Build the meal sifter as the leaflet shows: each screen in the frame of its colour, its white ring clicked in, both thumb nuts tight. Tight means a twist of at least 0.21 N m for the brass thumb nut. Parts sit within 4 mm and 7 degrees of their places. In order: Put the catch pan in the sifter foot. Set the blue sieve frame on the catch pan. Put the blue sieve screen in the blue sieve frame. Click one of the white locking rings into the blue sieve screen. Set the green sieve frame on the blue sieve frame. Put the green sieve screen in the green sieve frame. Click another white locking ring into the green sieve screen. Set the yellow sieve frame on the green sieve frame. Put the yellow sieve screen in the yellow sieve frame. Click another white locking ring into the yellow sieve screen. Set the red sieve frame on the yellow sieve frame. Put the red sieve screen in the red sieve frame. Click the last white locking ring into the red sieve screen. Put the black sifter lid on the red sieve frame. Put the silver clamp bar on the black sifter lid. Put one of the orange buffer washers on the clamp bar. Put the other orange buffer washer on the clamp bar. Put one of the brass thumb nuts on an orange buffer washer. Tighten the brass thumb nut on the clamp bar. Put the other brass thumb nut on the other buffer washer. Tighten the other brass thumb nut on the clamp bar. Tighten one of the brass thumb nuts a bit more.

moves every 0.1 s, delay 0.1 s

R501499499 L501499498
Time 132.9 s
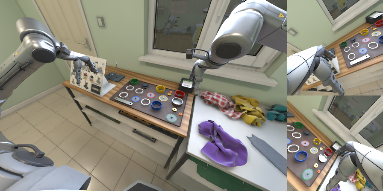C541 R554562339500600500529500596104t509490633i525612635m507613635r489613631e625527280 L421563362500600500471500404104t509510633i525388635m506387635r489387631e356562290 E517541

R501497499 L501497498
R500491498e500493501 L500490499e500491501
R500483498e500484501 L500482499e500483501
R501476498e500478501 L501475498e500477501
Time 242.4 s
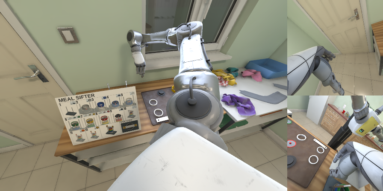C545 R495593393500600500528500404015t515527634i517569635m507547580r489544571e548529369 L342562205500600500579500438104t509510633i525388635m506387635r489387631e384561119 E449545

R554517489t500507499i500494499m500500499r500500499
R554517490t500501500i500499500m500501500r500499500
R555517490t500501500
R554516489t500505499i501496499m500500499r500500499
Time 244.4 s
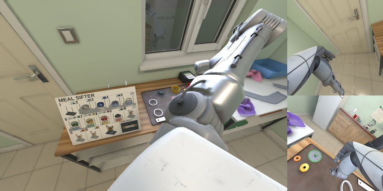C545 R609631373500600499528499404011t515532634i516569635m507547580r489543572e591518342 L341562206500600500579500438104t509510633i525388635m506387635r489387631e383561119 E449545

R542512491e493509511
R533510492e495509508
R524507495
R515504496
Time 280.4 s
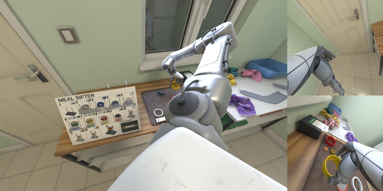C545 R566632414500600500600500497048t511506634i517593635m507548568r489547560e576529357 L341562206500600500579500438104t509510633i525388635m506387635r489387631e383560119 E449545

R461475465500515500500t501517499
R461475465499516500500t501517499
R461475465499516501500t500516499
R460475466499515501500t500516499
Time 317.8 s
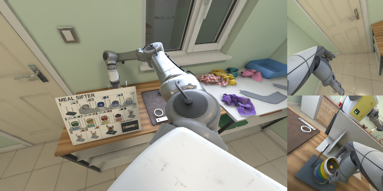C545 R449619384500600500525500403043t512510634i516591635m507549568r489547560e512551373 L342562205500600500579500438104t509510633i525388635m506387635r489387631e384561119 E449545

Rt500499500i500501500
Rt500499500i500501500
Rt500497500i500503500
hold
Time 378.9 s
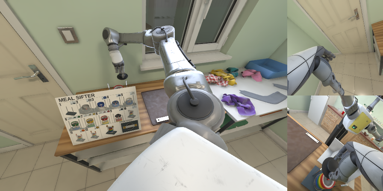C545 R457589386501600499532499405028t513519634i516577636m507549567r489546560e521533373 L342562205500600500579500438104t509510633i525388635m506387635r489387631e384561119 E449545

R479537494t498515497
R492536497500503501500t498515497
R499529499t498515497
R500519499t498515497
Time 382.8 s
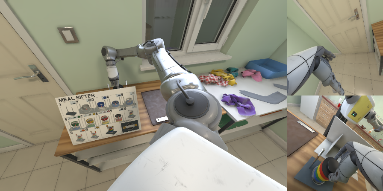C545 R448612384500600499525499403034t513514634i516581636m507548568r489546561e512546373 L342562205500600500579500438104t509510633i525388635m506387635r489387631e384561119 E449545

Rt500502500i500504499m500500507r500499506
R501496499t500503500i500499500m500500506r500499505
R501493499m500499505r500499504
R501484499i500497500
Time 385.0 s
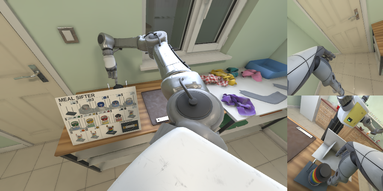C545 R448595384500600499525499403062t510498635i516605636m507547580r489544571e513538373 L342562205500600500579500438104t509510633i525388635m506387635r489387631e384561119 E449545

hold
hold
R515495502
R530491504
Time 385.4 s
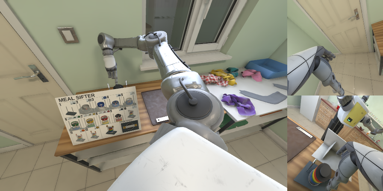C545 R448595384500600499525499403073t509490633i517613634m507547580r489544571e513538373 L342562205500600500579500438104t509510633i525388635m506387635r489387631e384561119 E449545

R544487506500499501500
R552486507t501505501i500498501e541487499
R556487507t501508501i499495501e544486496
R557491505t502511501i500492501
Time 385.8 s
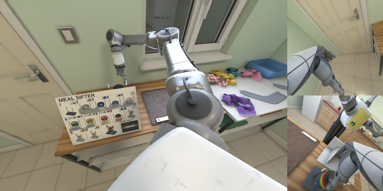C545 R464590387499600500526500403072t509491633i517612634m507547580r489544571e529534373 L342562205500600500579500438104t509510633i525388635m506387635r489387631e384561119 E449545

R556500501500499499500t502511500i500490500
R555509496t502510499i500490500
R551519491t502510495i500490499
R548528486t503510492i500490495
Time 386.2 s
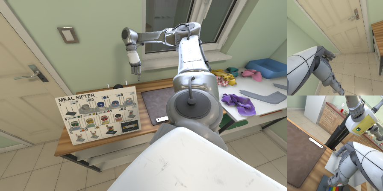C545 R487590387499600501526501404052t511505634i516600635m507547580r489544571e549530369 L342562205500600500579500438104t509510633i525388635m506387635r489387631e384560119 E449545

R544533483t503510490i500489492
R541534482t502510493i500490490
R539535479t502508496i500490493
R538535475t500501498i500496496
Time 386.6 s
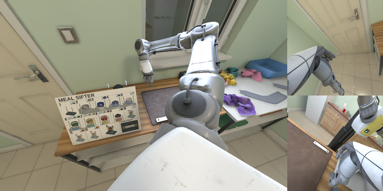C545 R506603381500600501526501404032t514518624i516586627m507547580r489544571e564529364 L341562206500600500579500438104t509510633i525388635m506387635r489387631e384560119 E449545

R535534470t500498499i501496499
R532533466i500497500
R529532463t500501500
R526531461t501503500
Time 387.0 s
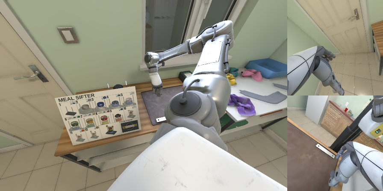C545 R521619369500600501526500404028t515519622i517579624m507547580r489544571e574528358 L341562206500600500579500438104t509510633i525388635m506387635r489387631e384560119 E449545

R524531459t501504500
R524530460t500502500i501497499
R522527464i500500499
R519523469i500499500
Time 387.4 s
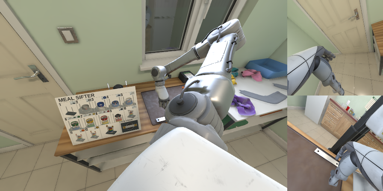C545 R531632353500600501527501404024t515522622i517577624m507547580r489544571e579527355 L341562206500600500579500438104t509510633i525388635m506387635r489387631e384560119 E449545

R514517476t500501500i499502500
R511512482
R506507489i500501500
R503503495t500501500
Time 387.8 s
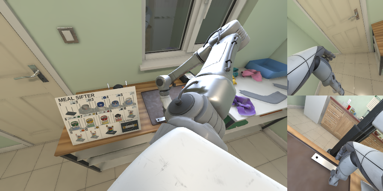C545 R538641342500600500526500404023t515523622i517578623m507547580r489544571e581527354 L341562206500600500579500438104t509510633i525388635m506387635r489387631e384560119 E449545

hold
R501499499
hold
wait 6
R501510499t500503500i500497500
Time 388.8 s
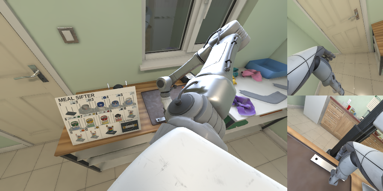C545 R538642341500600500526500404023t515524622i517578623m507547580r489544571e581527354 L341562206500600500579500438104t509510633i525388635m506387635r489387631e384560119 E449545

R501519499t501505500i501495500
R501521500
R501516500t501505500i501495500e491509508
R500510499t501504500i500496500
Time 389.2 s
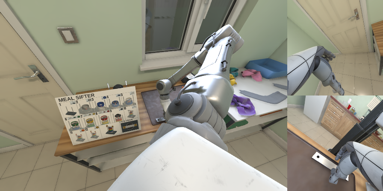C545 R539648341500600500526500404017t516528622i518574623m507547580r489544571e579532356 L341562206500600500579500438104t509510633i525388635m506387635r489387631e384560119 E449545

R500505500t501504500i500496500
R500502502t501504500i500496500
R499501505t501504500i500500501
R497501510t501504500
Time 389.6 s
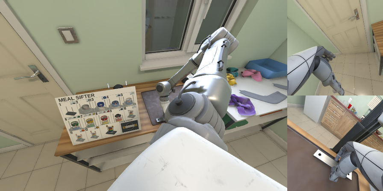C545 R539651342500600500526500404010t517532622i518570624m507547580r489544571e577533358 L341562206500600500579500438104t509510633i525388635m506387635r489387631e384560119 E449545

R497501512t500503499i500497499r500500499
R497501511t500503499i501494498m500500498r500500497
R499500507i501493498m500500497
R500496503t500503499m500500496r500500497
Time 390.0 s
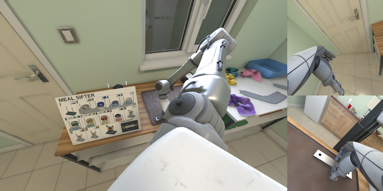C545 R537651346500600500526500404009t517534622i518572624m507547579r489544570e576534359 L341562206500600500579500438104t509510633i525388635m506387635r489387631e384560120 E449545

R501491501t500503499i501496499m500500498
R501484499t500502499i500499499m500500501r500500501
R501480498t500501500i500501500m500500503
R500482498t500500499i500502500
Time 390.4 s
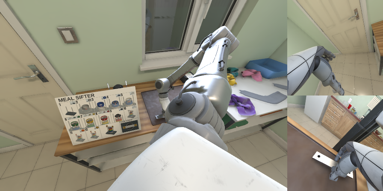C545 R537648346500600500526500404010t517533622i518571624m507547576r489544568e577532357 L341562206500600500579500438104t509510633i525388635m506387635r489387631e384560119 E449545

R500487499t499494500i499506500r500500501
R501492499t499490500i499508500m500500501r500500502
R501496499
Rt499494500i500503500m500500501
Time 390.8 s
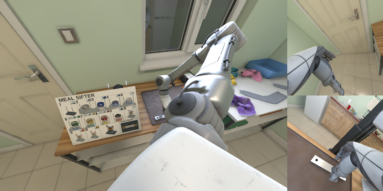C545 R537642346500600500526500404016t516529622i517575623m507547579r489544570e580528355 L341562206500600500579500438104t509510633i525388635m506387635r489387631e384560119 E449545

hold
Ri500499500
hold
R500501500
R498511500498498500500
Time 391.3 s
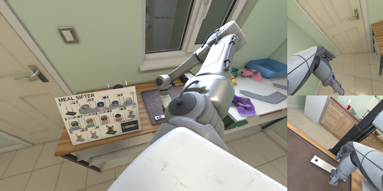C545 R537642346500600500526500404023t515524622i517578624m507547580r489544571e580528355 L341562206500600500579500438104t509510633i525388635m506387635r489387631e384560119 E449545

R497522500497496499500
R498524500498497499500
R499519500
R501513499500499500500
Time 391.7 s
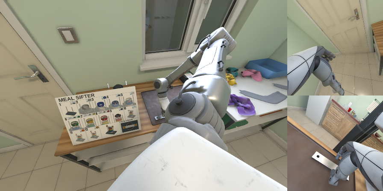C545 R536649346501600497530497405023t515524622i517578624m507547580r489544571e575534359 L341562206500600500579500438104t509510633i525388635m506387635r489387631e384560119 E449545

R501508499
hold
Rt500500501
hold
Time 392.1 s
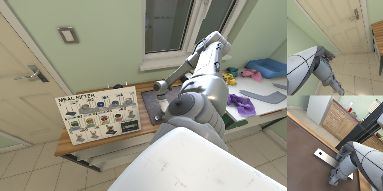C545 R536653346501600497531497405023t515524621i517578624m507547580r489544571e574537361 L341562206500600500579500438104t509510633i525388635m506387635r489387631e384560119 E449545

hold
Rt500502501i500497500
Rt501504500i501495500
Rt501505500
Ri501495500
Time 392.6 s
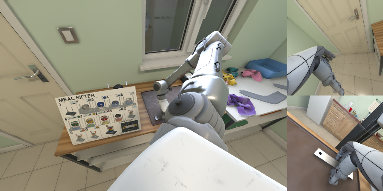C545 R536653346501600497531497405019t516525622i518574624m507547580r489544571e574537361 L341562206500600500579500438104t509510633i525388635m506387635r489387631e384560119 E449545

Rt501504500i500498500
Rt501504500i499500500
Rt501504501
Rt500501500i500501500
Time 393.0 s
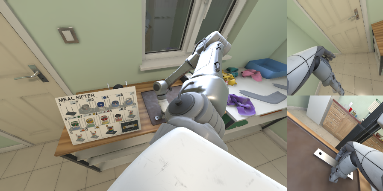C545 R536653346501600497531497405014t516530622i518573624m507547580r489544571e574537361 L341562206500600500579500438104t509510633i525388635m506387635r489387631e384560119 E449545

Rt500503499i501495498
Rt500507498i502489497m500500497r500500497
Rt500511497i502486495
Rt501511497i502489496m500500496r500500497
Rt501512497i502489496m500500497r500500497
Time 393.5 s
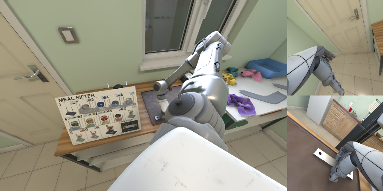C545 R536653346501600497531497405012t517531622i518570623m507547578r489544569e574537361 L341562206500600500579500438104t509510633i525388635m506387635r489387631e384560119 E449545

R501499499t501510498i502490497m500500497r500500497
R501497499t500509498i501491497m500500497r500500497
R501495499t500508498i501492497m500500497r500501497
R500492499t501508498m500500497r500501497
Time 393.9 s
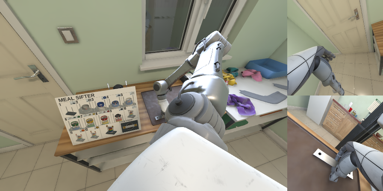C545 R536653346501600497531497405011t517531622i518570623m507547574r489544565e574537360 L341562206500600500579500438104t509510633i525388635m506387635r489387631e384560119 E449545

R500488499t500507498i501493498m500500497r500501497
R500483500t500507498m500500497r500501497
R500481499t500507498m500501497
R501481499t500507498r500501499
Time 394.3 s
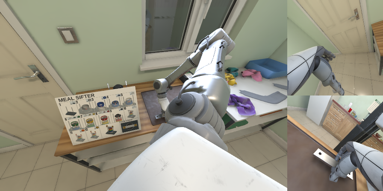C545 R536648346501600497531497405012t517531622i518571624m507547570r489545562e576534359 L341562206500600500579500438104t509510633i525388635m506387635r489387631e384560119 E449545

R501485500t500507498i501493497m500501499
R500491500
R500496499
hold
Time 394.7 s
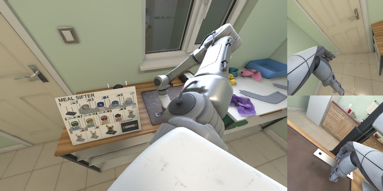C545 R536642346501600497531497405012t517531622i518571624m507548568r489546561e578530357 L341562206500600500579500438104t509510633i525388635m506387635r489387631e384560119 E449545

hold
hold
R497493506
R492487514
R486481522
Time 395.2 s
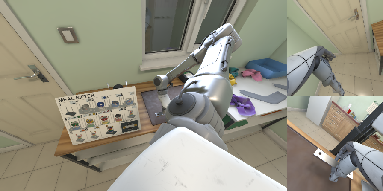C545 R536641347501600497531497405012t517531622i518571623m507548568r489546561e578530357 L341562206500600500579500438104t509510633i525388635m506387635r489387631e384560119 E449545

R482476529
R479471535501500500500
R477469538
R475468539
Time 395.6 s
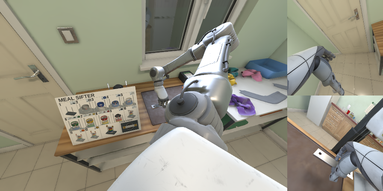C545 R528631359501600497531497405012t517531622i518571623m507548568r489546561e576529358 L341562206500600500579500438104t509510633i525388635m506387635r489387631e384560119 E449545

R474467538501500500500t500506498i501494498e481501511
R471465535t500506498
R469464532502500500500t500506498
R466464527t500507499
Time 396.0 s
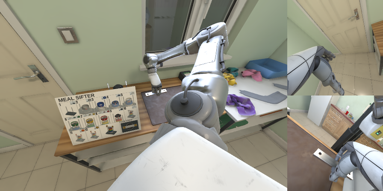C545 R517617375501600497531497405012t516531622i518571624m507548568r489546561e569530362 L341562206500600500579500438104t509510633i525388635m506387635r489387631e384560119 E449545

R463464522
R461464518501500500500
R459464515
R455467512
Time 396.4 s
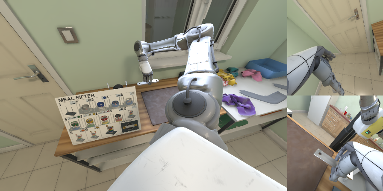C545 R502602386500600498530498405012t516531622i518571624m507548568r489546561e558531367 L341562206500600500579500438104t509510633i525388635m506387635r489387631e384560119 E449545

R451474509501500500500e456499511
R447484504502501500500
R445494499
R445505494501502500500
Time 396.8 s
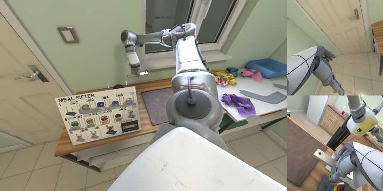C545 R481591390500600499530499405012t516531622i518571624m507548568r489546561e540531371 L342562206500600500579500438104t509510633i525388635m506387635r489387631e384561119 E449545

R447512490t500507498
R453514489501501501500
R460512490501501501500
R470509493
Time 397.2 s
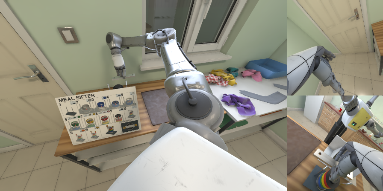C545 R459595387501600499528499404012t516531622i518571624m507548568r489546561e521536373 L342562205500600500579500438104t509510633i525388635m506387635r489387631e384561119 E449545

R479507495500501501500
R489504497
R496502498
hold
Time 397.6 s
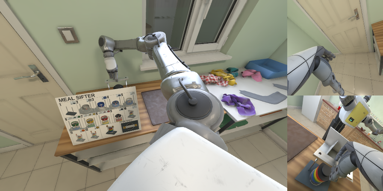C545 R448598385501600499527499404012t516531622i518571624m507548568r489546561e512539373 L342562205500600500579500438104t509510633i525388635m506387635r489387631e385561119 E449545

hold
R501499499
hold
hold
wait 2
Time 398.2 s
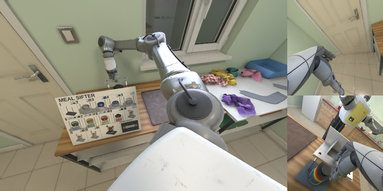C545 R448599384500600499527499404012t516531622i518571624m507548568r489546561e512540373 L342562205500600500579500438104t509510633i525388635m506387635r489387631e384561119 E449545

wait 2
R501503500
R501506500t500507498
R501506499
R501503499
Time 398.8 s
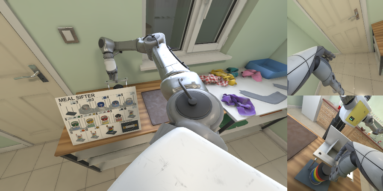C545 R448600385500600499527499404012t516531622i518571624m507548568r489546561e512540373 L342562205500600500579500438104t509510633i525388635m506387635r489387631e384561119 E449545

R501502499
R501503499t500507498
R501503500
R501502500t500507498
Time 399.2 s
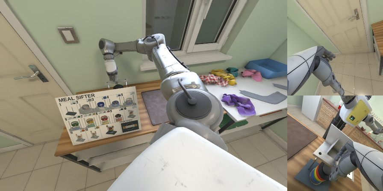C545 R448602384500600499527499404012t516531622i518571624m507548568r489546561e512541373 L342562205500600500579500438104t509510633i525388635m506387635r489387631e384561119 E449545

R501501499t500507498
Rt500507498
Rt500507498
Rt500507498
Rt500507498
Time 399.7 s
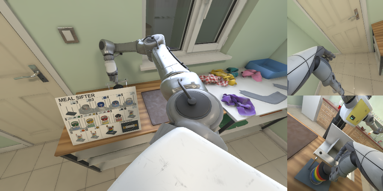C545 R448603384500600499527499404012t516531622i518571624m507548568r489546561e512542373 L342562205500600500579500438104t509510633i525388635m506387635r489387631e384561119 E449545

Rt500507498
R502502500t500507498
R502508500t500507498
R501513499t500507498
R502516500t500507498
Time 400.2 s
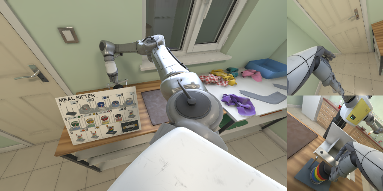C545 R448605385500600499527499404012t517531622i518571624m507548568r489546561e512542373 L342562205500600500579500438104t509510633i525388635m506387635r489387631e384561119 E449545

R502514500t500506498
R501510500t500506498
R501505499t500506498
R501502499t500506498
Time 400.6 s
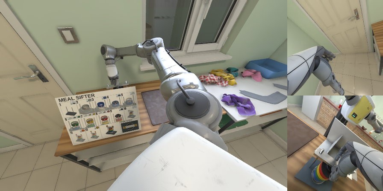C545 R448611385500600499527499404012t517532622i518571624m507548568r489546561e511545373 L342562205500600500579500438104t509510633i525388635m506387635r489387631e384561119 E449545

Rt500506498
Rt500506498
Rt500506498
Rt500503499i501497499
Rt500501500i500499500
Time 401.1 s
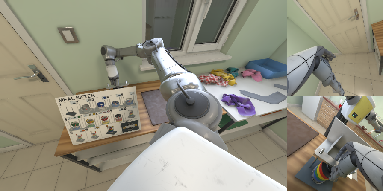C545 R448611384500600499527499404012t517532622i518571624m507548568r489546561e511546373 L342562205500600500579500438104t509510633i525388635m506387635r489387631e384561119 E449545

Rt500499500i500501500
hold
Rt500499500i500501500
Rt500498500i500501500
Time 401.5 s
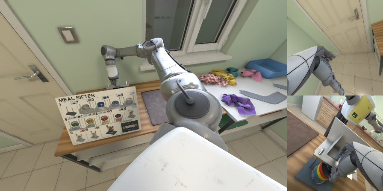C545 R448611385500600499527499404014t516530622i518573624m507548568r489546561e511546373 L342562205500600500579500438104t509510633i525388635m506387635r489387631e384561119 E449545

Rt499495500i499504500m500500501
Rm500499506r500498505
Rr500497507
Rm500500507r500497507
R501498500m499500506r500499506
